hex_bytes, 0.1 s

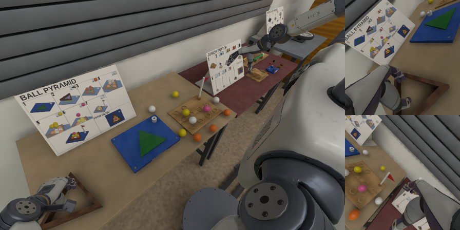R 386 433 763, 0 100 0, -80 0 60, 96, tips 15 -12 123, 21 106 124, 4 106 125, -13 107 122, -28 104 102. L -339 640 168, 0 100 0, 20 0 -98, 48, tips 15 -15 124, 24 -78 125, 6 -78 125, -10 -40 66, -21 -39 60. Base. Camera 691, 4 74 67, 100 -6 0

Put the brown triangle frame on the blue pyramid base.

8008008008008008000008008008008008008008008008008008008008008008008068AA7EC7FD7FC75E7E2800800800800800800800800800800800800800800800800800800
